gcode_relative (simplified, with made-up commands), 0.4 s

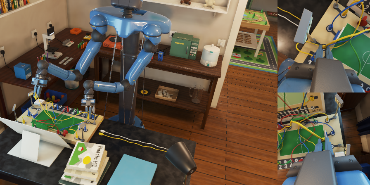R 616 -455 191, 53 1 -85, 1 -100 0, 12. L 562 -80 84, 49 20 -85, 39 -92 0, 12. Base. Camera 1932 622 1306, -81 -20 -55, -29 95 8

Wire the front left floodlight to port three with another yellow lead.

T1 G91 G1 X0.0 Y0.0 Z0.0 A0.0 B0.0 C0.0 S0.2
T2 G91 G1 X0.1 Y0.3 Z-5.3 A0.0 B0.0 C0.0 S0.0
